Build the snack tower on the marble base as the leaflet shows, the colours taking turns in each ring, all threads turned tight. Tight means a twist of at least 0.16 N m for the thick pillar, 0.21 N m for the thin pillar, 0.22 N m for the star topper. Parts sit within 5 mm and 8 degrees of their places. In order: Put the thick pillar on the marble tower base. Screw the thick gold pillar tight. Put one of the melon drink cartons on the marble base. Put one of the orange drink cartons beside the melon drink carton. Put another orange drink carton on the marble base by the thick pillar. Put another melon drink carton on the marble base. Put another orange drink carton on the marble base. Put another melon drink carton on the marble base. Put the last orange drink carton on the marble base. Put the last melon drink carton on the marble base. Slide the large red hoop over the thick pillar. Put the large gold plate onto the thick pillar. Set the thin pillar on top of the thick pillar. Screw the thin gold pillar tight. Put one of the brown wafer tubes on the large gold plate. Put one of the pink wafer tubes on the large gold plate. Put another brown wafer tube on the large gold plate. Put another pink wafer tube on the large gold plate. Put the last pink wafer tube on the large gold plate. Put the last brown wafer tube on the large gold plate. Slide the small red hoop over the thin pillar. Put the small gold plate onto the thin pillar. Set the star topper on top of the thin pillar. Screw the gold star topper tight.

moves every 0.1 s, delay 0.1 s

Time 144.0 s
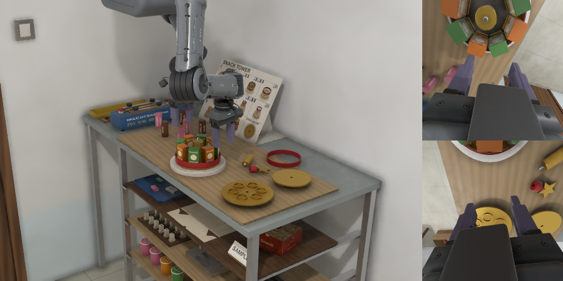C523 R512700713500600500571500571060e485621635 L474695751500600500429500430060e462600821

B485441499
B485444499
B486450499
B489457499
B492467499
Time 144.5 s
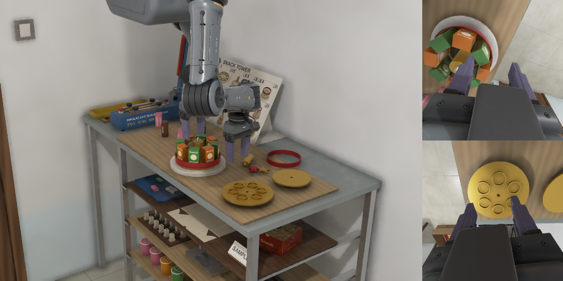C523 R523700682500600500571500570060e495621605 L485695720500600500429500430060e473600791

B495480500
B498492500
hold
hold
hold
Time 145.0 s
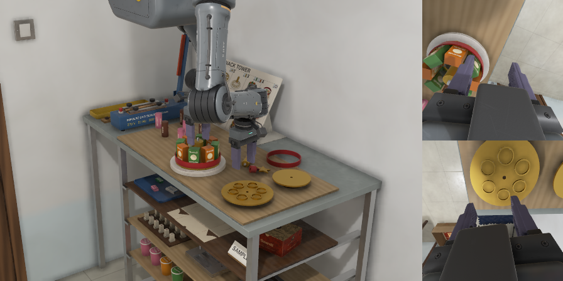C523 R526700673500600500571500570060e499621595 L488695711500600500429500430060e477600781

hold
hold
R505503496500501500500 L508504497500501500500
R512508491500503500500 L518509494500503500500
R523515483500506500500 L531517488500505500500
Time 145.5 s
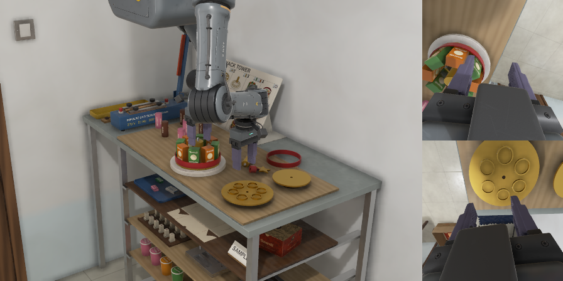C523 R527701672500600500572500569060e499621595 L491696710500600500428500431060e478600780

R530522478500507500500 L542524484500507500500
R533524476500508500500 L547527482500508500500
R531524478500508500500 L545528484500508500500e522502462
R521523484500506500500 L532529489500506500500e515503467
R513520490500503500500 L517528494
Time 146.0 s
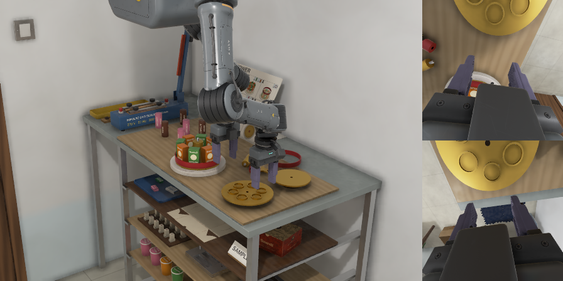C523 R543713660500600500581500559060e505620592 L513710702500600500419500441060e488602764

R505516495 L506523498500501499500
R501511498 L502515500
R500506501 L500508501
R500503501 L499504500
L500502500
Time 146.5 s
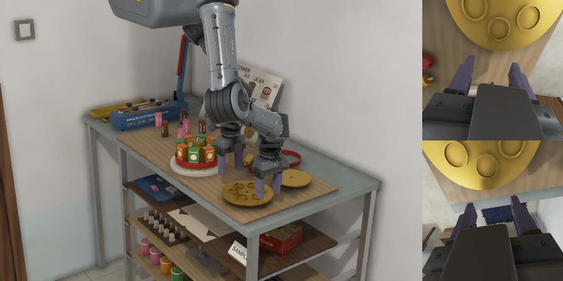C523 R546720659500600500582500558060e509620593 L516719701500600500418500443060e489605755

hold
hold
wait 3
R499501501 L500500501
hold
hold
